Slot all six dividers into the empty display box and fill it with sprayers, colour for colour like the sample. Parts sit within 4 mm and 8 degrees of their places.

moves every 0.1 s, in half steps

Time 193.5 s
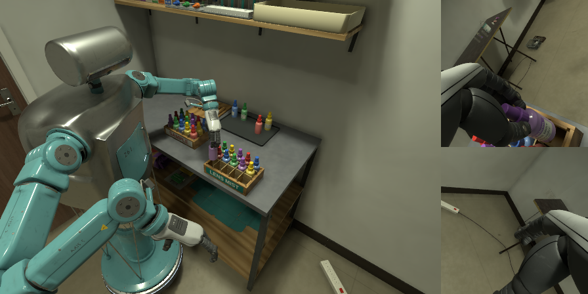C539 R480642322500600500599500486096t515488623i521606624m504606625e399622289 L492652442501600497464503593015t515469624i524439625m506438625e462629530

L500544500
L500546500
L500554500
L500556500
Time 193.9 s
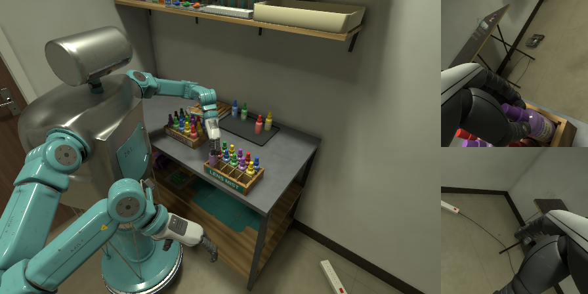C539 R480642322500600500599500486096t515488623i521606624m504606625e399622289 L492662442501600497464503593015t515469624i524439625m506438625e459633531

L500544500
L500528500
L500514500
hold
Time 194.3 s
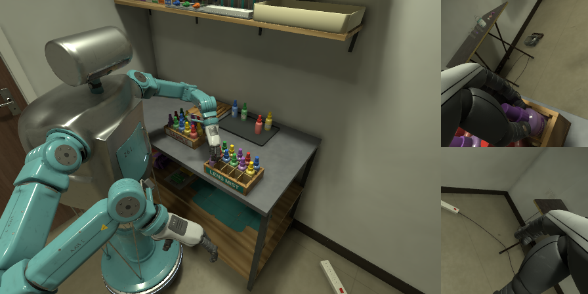C539 R480642322500600500599500486096t515488623i521606624m504606625e399622289 L492669442501600497464504593015t515468624i524439625m506438625e457636531

hold
Lt501490497i499505498m500505498
L500500500t501500500i500501500m500501500
L500498500t500501500i500499500m500499500
L500494500t500501500i500498500m500498500
L498474501t500501500i500498500m500498500
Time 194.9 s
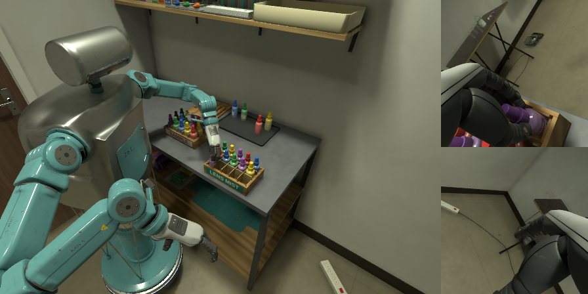C539 R480642322500600500599500486096t515488623i521606624m504606625e399622289 L492668442501600497464503593020t515471624i524436625m506436625e457636531

L499452503t500502500i500497500m500497500
L503436508500498500500t500503500
L508432521500494500500t500502500i500498500m500498500
L524444554500486500500
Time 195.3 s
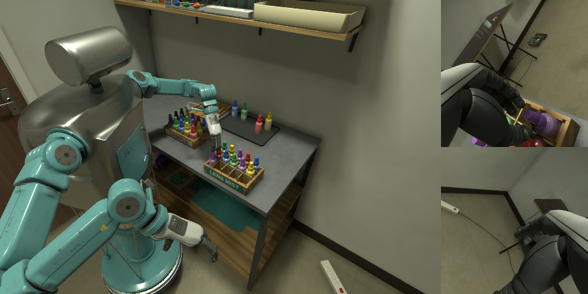C539 R480642322500600500599500486096t515488623i521606624m504606625e399622289 L493655445501600496461504592025t515473624i524433625m506433625e459631532

L538464587500476500500t500501500i500499500m500499500
L545482611500464500500i500499500
L548492619501458502500
L549498620501452502500
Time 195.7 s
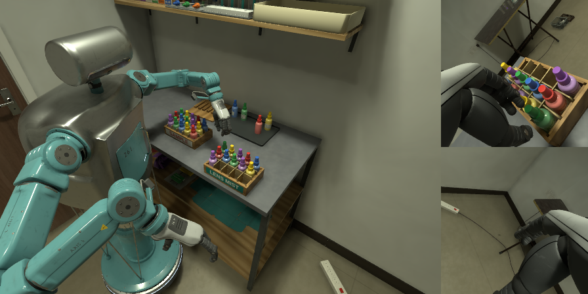C539 R480642323500600500599500486096t515488623i521606624m504606625e399622289 L502651468501600497438503579026t515474624i524433625m506433625e448622544

L551500621503448501500
L551502621503444501500
L550500622503442501500
L549500620501440502500
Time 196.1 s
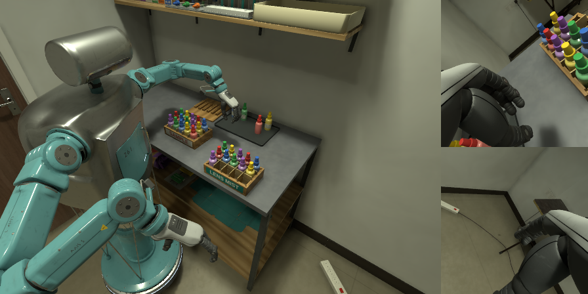C539 R480642322500600500599500486096t515488623i521606624m504606625e399622289 L513652494501600499412502547026t515474624i524432625m506433625e436614552

L550500619500440500500
L550500619502440499500
L549500620503442501500
L550500619503444501500
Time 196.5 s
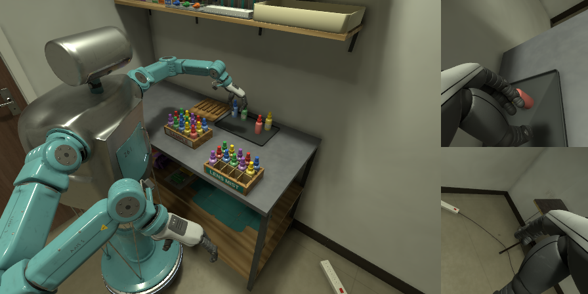C539 R480642322500600500599500486096t515488623i521606624m504606625e399622289 L523651520501600499400501506026t515474624i524432625m506433625e433610553

L551500621501448502500
L550504619501452502500e523512491
L549510618503458501500
L544520602503466501500
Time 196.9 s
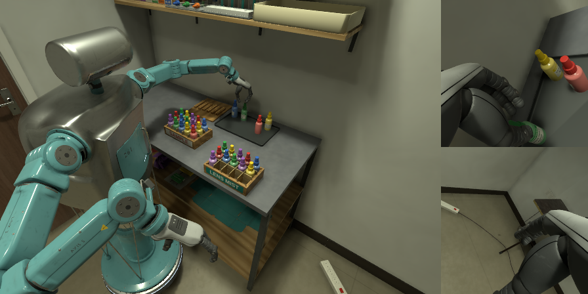C539 R480642322500600500599500486096t515488623i521606624m504606625e399623289 L533653545500600499404500473026t515474624i524432625m506433625e437613551

L536532584500476500500
L523534552502488499500
L511530521
L504518502503500501500
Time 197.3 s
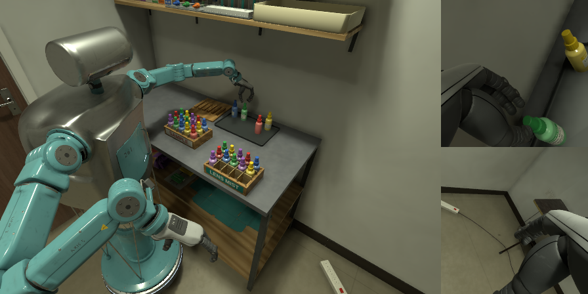C539 R480642323500600500599500486096t515488623i521606624m504606625e399622289 L537659555500600500406500465026t515474624i524432625m506433625e441616549

hold
hold
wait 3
L501500497
hold
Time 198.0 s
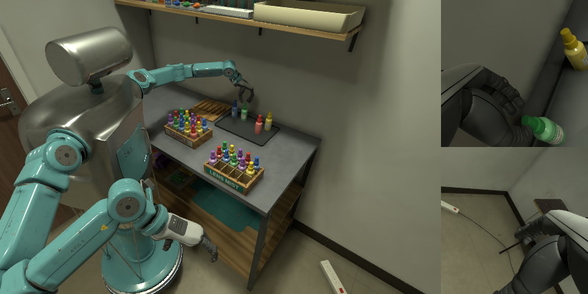C539 R480642322500600500599500486096t515488623i521606624m504606625e399622289 L537659554500600500406500465026t515474624i524432625m506433625e442617549

hold
hold
L499528503499500498500
L498554504
